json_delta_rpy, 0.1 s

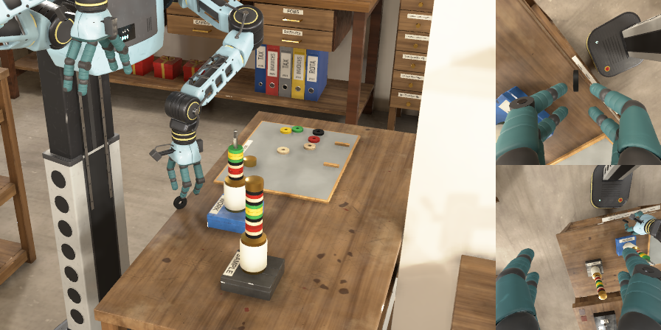R 343 -379 452, 0 0 -100, 0 100 0, 112, tips 19 -66 131, 19 66 131, -19 66 131, -19 -66 131. L 326 -89 55, -1 0 -100, -89 46 1, 28, tips 19 23 131, 19 -22 131, -19 -22 131, -19 22 131. Base. Camera 1265 -1345 953, -45 76 -47, 85 52 1

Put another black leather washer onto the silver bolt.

{"left": {"position": {"x": 0.5, "y": 0.1, "z": -4.5}}}
